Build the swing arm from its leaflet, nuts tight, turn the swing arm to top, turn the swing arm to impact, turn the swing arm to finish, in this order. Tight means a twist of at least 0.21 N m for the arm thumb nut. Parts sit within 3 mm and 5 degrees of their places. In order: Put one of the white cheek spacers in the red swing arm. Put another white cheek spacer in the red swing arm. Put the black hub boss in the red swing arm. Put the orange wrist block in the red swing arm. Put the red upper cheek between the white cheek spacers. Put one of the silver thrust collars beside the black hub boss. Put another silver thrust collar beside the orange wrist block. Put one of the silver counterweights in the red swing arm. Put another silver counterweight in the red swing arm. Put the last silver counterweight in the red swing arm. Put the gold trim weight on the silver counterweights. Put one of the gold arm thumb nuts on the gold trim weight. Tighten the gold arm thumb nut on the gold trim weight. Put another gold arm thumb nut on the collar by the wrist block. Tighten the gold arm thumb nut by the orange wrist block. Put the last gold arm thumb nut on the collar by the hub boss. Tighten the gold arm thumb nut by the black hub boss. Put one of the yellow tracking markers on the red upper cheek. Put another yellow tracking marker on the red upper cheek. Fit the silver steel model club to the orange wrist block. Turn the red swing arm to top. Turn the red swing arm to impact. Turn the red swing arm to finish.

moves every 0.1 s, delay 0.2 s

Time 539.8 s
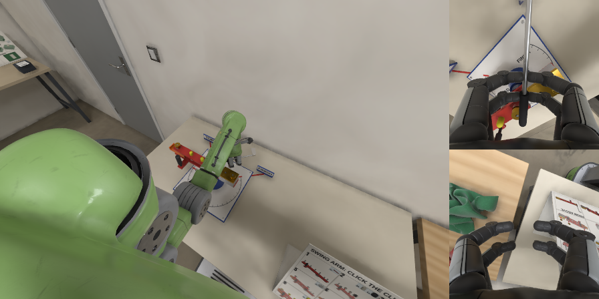C551 R666660197500600500402500521028t518478630i518522630m482522630r482478630e590598213 L506663367500600500532500405001t519510629i518493629m482488628r482513628e476614298

L451499530500485500500
L450499529501485500500
L450499529501486501500
L450499529501486501500
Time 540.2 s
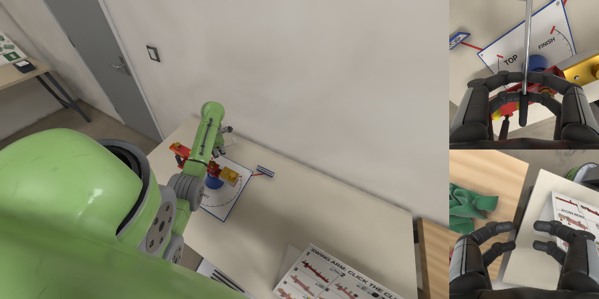C551 R666660197500600500402500521028t518478630i518522630m482522630r482478630e591597213 L488662378501600499548499412001t519510629i518493629m482488628r482513628e472612304

L451499529501486501500
L450499528501486501500
L450500528501486501500
L450501528501486500500
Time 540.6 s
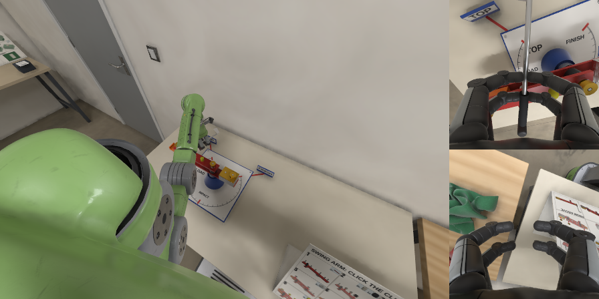C551 R666660197500600500402500521028t518478630i518522630m482522630r482478630e591597212 L466662391500600499567499425001t519510629i518493629m482488628r482513628e465608317

L451503527501486500500
L456507524502487501500
L463512520502489501500
L475515513501493501500
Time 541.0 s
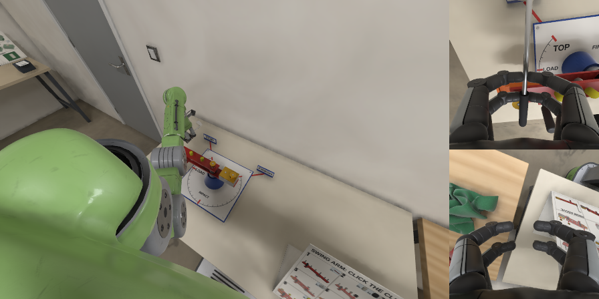C551 R666660196500600500402500521028t518478630i518522630m482522630r482478630e591597212 L448663401501600499579499438001t519510629i518493629m482488628r482513628e458604326

L487515507501496501500
L496510502t499487491i501520485m501520489r501479487
L499504500
hold
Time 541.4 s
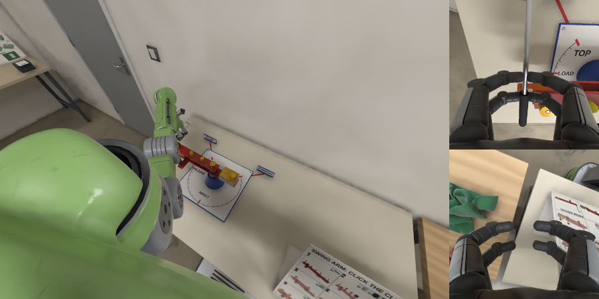C551 R666659196500600500402500521028t518478630i518522630m482522630r482478630e591597212 L437669407500600499585499448001t519510629i518493629m482488628r482513628e453602332

hold
hold
hold
hold
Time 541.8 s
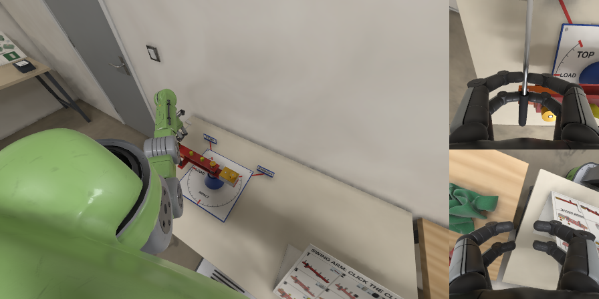C551 R666660196500600500402500521028t518478630i518522630m482522630r482478630e591597212 L436670408500600500586500448001t517510628i518493628m482488629r482513628e453602332

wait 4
L500498499
hold
hold
hold
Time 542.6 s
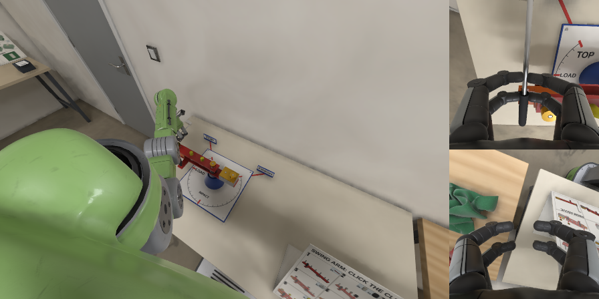C551 R666660196500600500402500521028t518478630i518522630m482522630r482478630e591597212 L437669408500600500586500448001t517510628i518493628m482488629r482513628e453602332

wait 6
L500500498
L500502497501500499500
L500504496
L500504497
L500505498
L500506499
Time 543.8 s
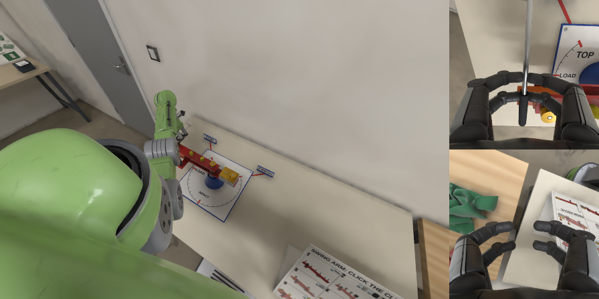C551 R666660196500600500402500521028t518478630i518522630m482522630r482478630e591597212 L437671407500600501585500448001t517510628i518493628m482488629r482513628e453603331

L500505499
L499505499
L499505499
L499505499
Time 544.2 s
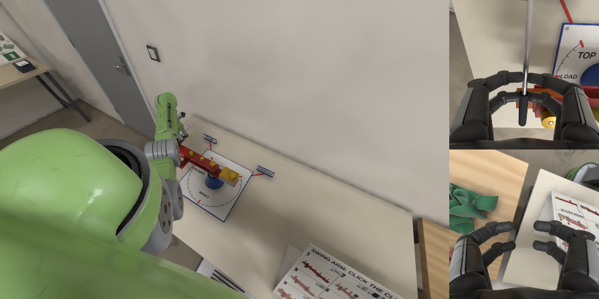C551 R666660196500600500402500521028t518478630i518522630m482522630r482478630e591597212 L437673407501600501586500448001t517510628i518493628m482488629r482513628e453604331

L500505499
L500505499
L500505499
L499505499
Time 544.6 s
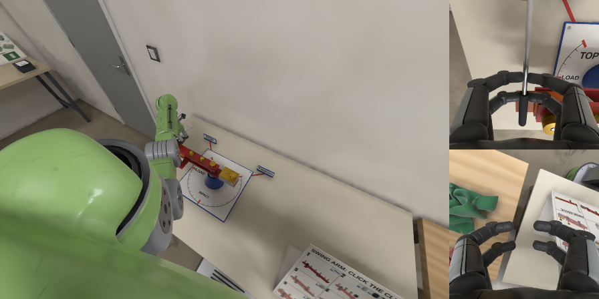C551 R666660196500600500402500521028t518478630i518522630m482522630r482478630e591597212 L437676407500600501586500448001t517510628i518493628m482488629r482513628e453605331

L499505499
L499504499
L499504499
hold
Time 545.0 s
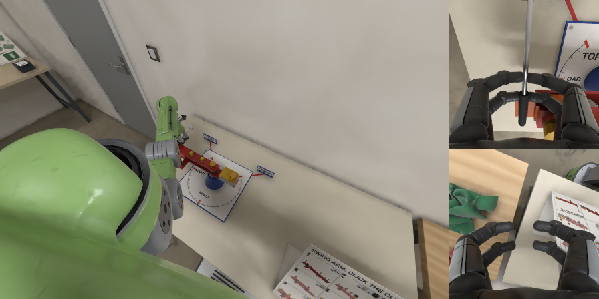C551 R666660196500600500402500521028t518478630i518522630m482522630r482478630e591597212 L437678407501600501586500448001t517510628i518493628m482488629r482513628e453606331

hold
Lr500480489
hold
L500501499502499499500
L500501499504499497500
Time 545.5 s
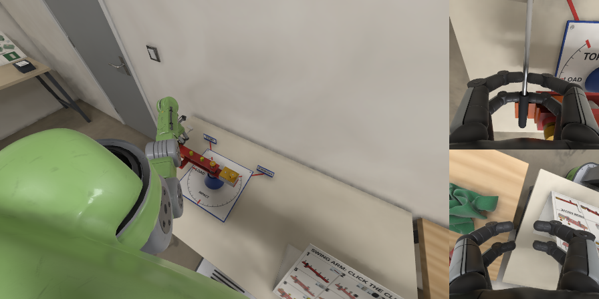C551 R666660197500600500402500521028t518478630i518522630m482522630r482478630e591597212 L437679407500600500585500448001t517510628i518493629m482488628r482513628e453606332

L500501499506500496500
L499501498506500496500
L499501498506500496500
L500501498506500496500
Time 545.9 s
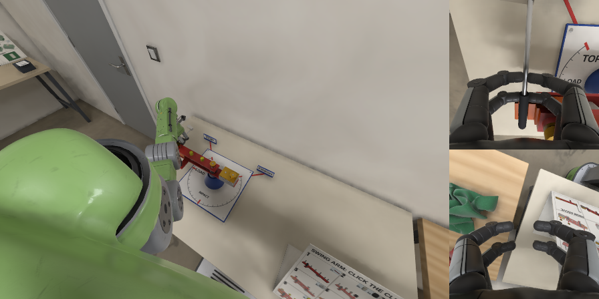C551 R666660196500600500402500521028t518478630i518522630m482522630r482478630e591597212 L437678407503600506586500449001t517510629i518493629m482488628r482513628e452608328

L500500499505500496500
hold
hold
R499486496 Lt501490493i500516489m500516493r500485493
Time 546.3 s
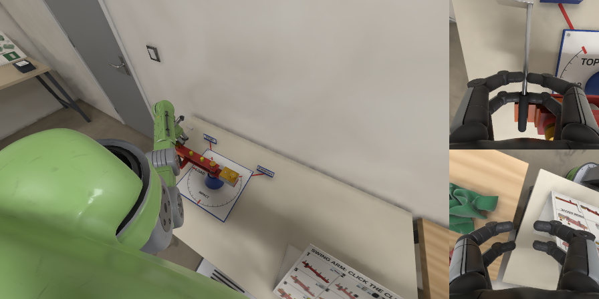C551 R666660196500600500402500521028t518478630i518522630m482522630r482478630e591597212 L437678407507599511586500449001t517510629i518493629m482488628r482513628e452610326

R498474493500501500500 Lt500496498i500506497m500506498r500494498
R498469491500502500500 L500500499t500501500i500500501m500501500r500499500
R498476493 Lt500501500i500499500m500499500r500501500
R499485495 L500500499t500502499i500499499r500501500
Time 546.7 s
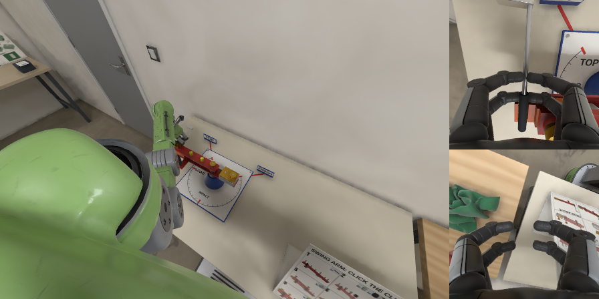C551 R666653195500600500402500522028t518478630i518522630m482522630r482478630e591594212 L437678407507599512586500449002t517510630i518492630m482487629r482513628e452610326

L500496499t500502499i500498499m500499500r500501500
L500483498t500506500i500493499m500495500r500505500
L501468497500503501500t500512502i500483500m500487500r500513501
L510463493500512502500t501514502i500483501m500484501r500518501
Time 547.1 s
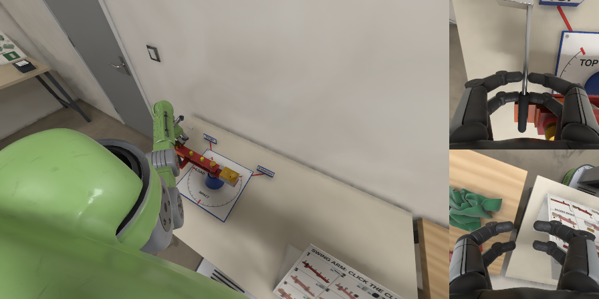C551 R666648193500600500403500523028t518478630i518522630m482522630r482478630e591592211 L437677407508599512586499449008t517513629i518490629m482485629r482515629e452610325

L521467487500523503500i500488501m500491501r500511501
L528478483501530504500m500497501r500503501
L531487483501533504500r500498501
L532493482500534503500t500500499
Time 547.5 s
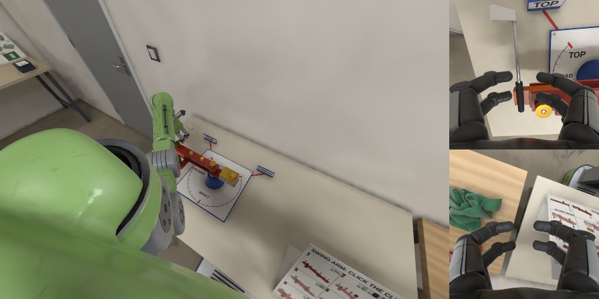C551 R666648193500600500403500523028t518478630i518522630m482522630r482478630e591592211 L443664404507599512573503432038t518527631i518473630m482471630r482530630e456608321

R499499500 L531493482500534503500
L531494482500534503500
L530494482500534503500
L531495482500534503500
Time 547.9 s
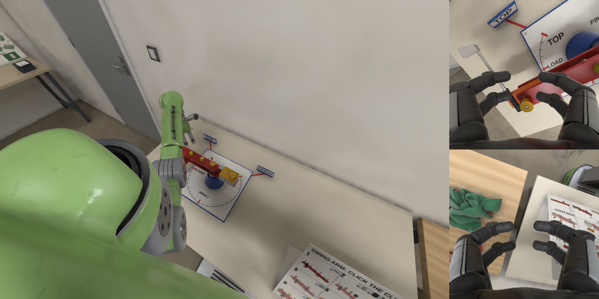C551 R666648193500600500403500522028t518478630i518522630m482522630r482478630e591592211 L454661398506599510539507408040t518528631i518472630m482472630r482528630e460610316

L531495482500534503500
L531495482500534503500
L530495483500534503500
L531495483500534503500
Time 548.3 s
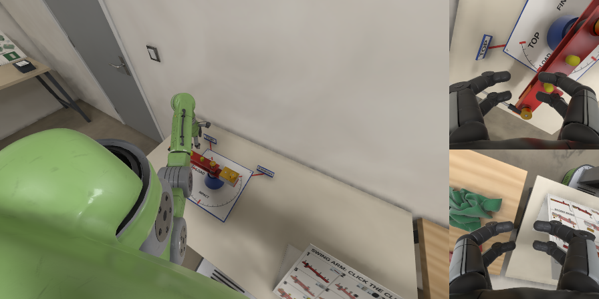C551 R665648194500600500403500522028t518478630i518522630m482522630r482478630e591592211 L467658391506599508492509401040t518528630i518472630m482472630r482528630e465613310

L530495482500533502500
L530495482500533502500
L530496482500534502500
L530495483500534502500
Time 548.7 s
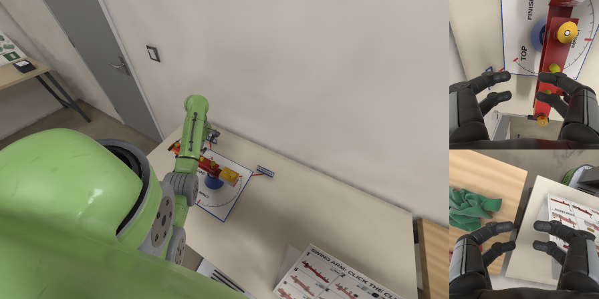C551 R665648194500600500403500522028t518478630i518522630m482522630r482478630e591592211 L480656384505600507446508416040t518528630i518472630m482472630r482528630e469614305

L530495482500533502500
L529495482500533502500
L530496482500533502500
L529495483499533502500
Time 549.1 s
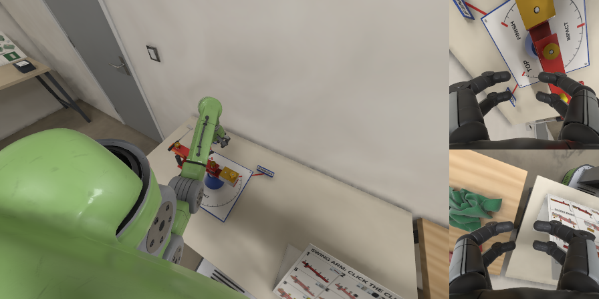C551 R665648194500600500403500522028t518478630i518522630m482522630r482478630e591592212 L492654377504600506413506450040t518528630i518472630m482472630r482528630e473615302

L530495483499533502500
L530495483500534502500e509494495
Re500499500 L530496482500534502500e509491494
L529495482499533501500e509492495
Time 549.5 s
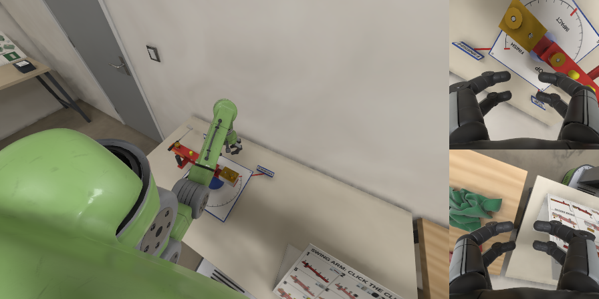C551 R665648194500600500403500522028t518478630i518522630m482522630r482478630e591592212 L505652370502600504400503496040t518528630i518472630m482472630r482528630e477615299

Re502519500 L529495482499533501500e509492497
L529495483499533501500e510492496
L529496482499533501500e511493497
L530494483500533501500e511494499
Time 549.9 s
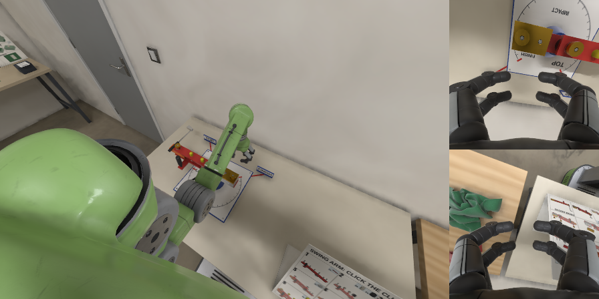C551 R665649194500600500403500522028t518478630i518522630m482522630r482478630e591595212 L518652362501600503410500543040t518528630i518472630m482472630r482528630e480613297

Re500500500 L529496482500533501500e512493498
Re500501500 L529494483499534500500e512492499
L529494482499534500500
L529495482499533500500
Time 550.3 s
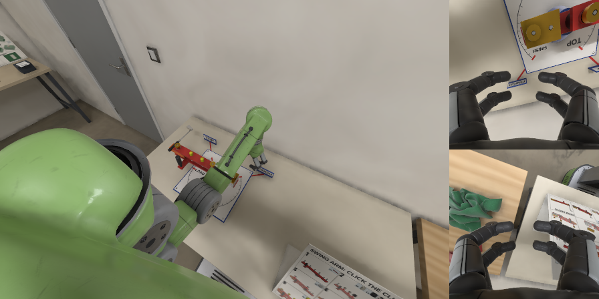C551 R665649194500600500403500522028t518478630i518522630m482522630r482478630e591597211 L531650355500600502440498580040t518528630i518472630m482472630r482528630e485610296

L529495483499532501500
L527496484499530500500
L524496486500527500500
L518497489500522500500
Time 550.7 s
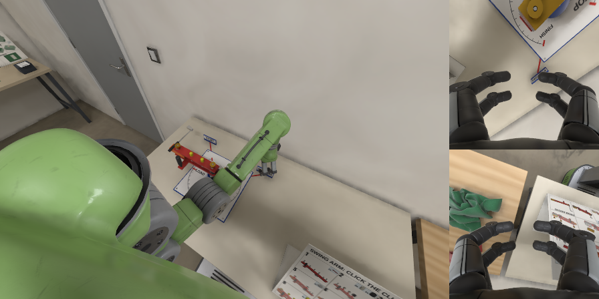C551 R665650194500600500403500522028t518478630i518522630m482522630r482478630e591598212 L545649348499600500489499599040t518528630i518472630m482472630r482528630e493608296

L512497491500516500500
L506498495499508499500
hold
hold
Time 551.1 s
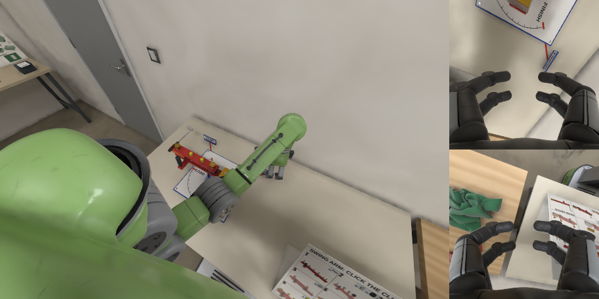C551 R665650194500600500403500522028t518478630i518522630m482522630r482478630e591598212 L552648343498600501517500598040t518528630i518472630m482472630r482528630e496608296

hold
hold
hold
L497499500
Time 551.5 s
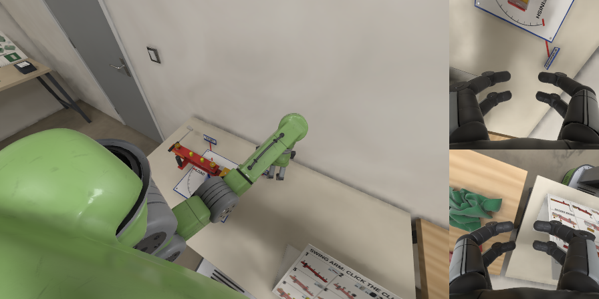C551 R665650194500600500403500522028t518478630i518522630m482522630r482478630e591598211 L553648343499600500518500598040t518528630i518472630m482472630r482528630e496608296

hold
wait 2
B499502500
B497508500
B495518500
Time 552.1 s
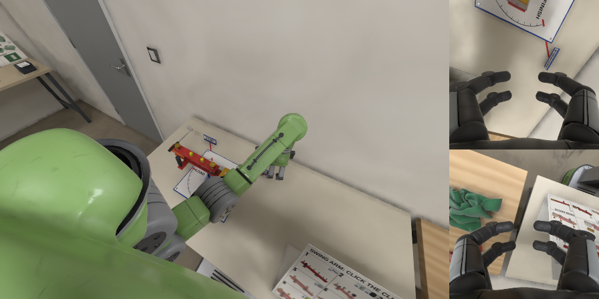C551 R665650194500600500403500522028t518478630i518522630m482522630r482478630e591598212 L552648343499600500518500598040t518528630i518472630m482472630r482528630e496608296

B492528500
B488537499
B485545499
B484552499
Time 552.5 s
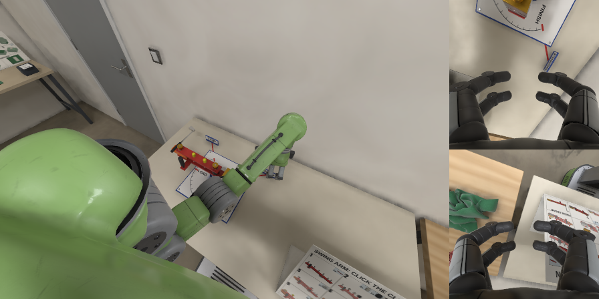C551 R664651194499600500403499522028t518478630i518522630m482522630r482478630e585598213 L550648344499600500518500598040t518528630i518472630m482472630r482528630e490608297

B482558500
B480563500
B479567499
B479569499
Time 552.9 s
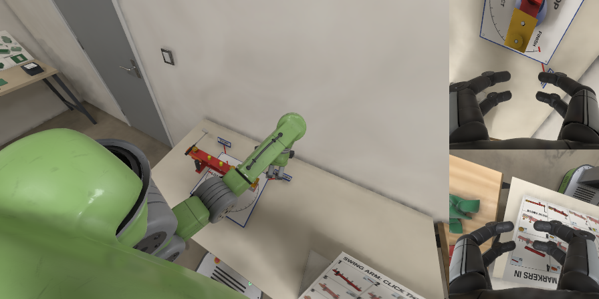C551 R665650194500600500403500523028t518478630i518522630m482522630r482478630e590598212 L552647344499600500518500598040t518528630i518472630m482472630r482528630e495608297

B478570499
B478569499
B479567499
B480563499
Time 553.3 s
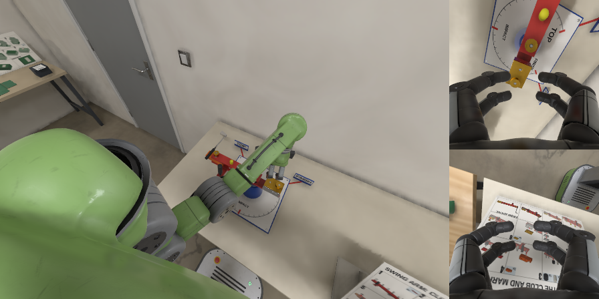C551 R665650194500600500403500522028t518478630i518522630m482522630r482478630e590598212 L552648343499600500518500598040t518528630i518472630m482472630r482528630e495608296

B481559500
B483553500
L500500499 B486546500
B489538499
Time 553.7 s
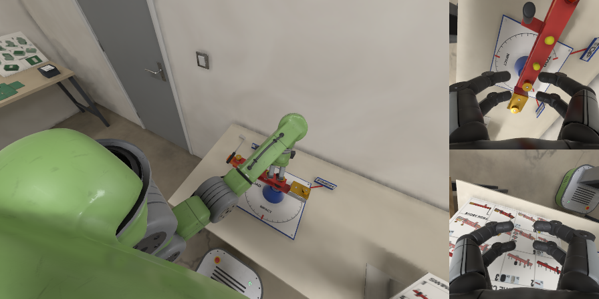C551 R666650193500600500403500523028t518478630i518522630m482522630r482478630e592598211 L553647343499600500518500598040t518528630i518472630m482472630r482528630e497608296

B491529499
B494519500
B497510500
hold
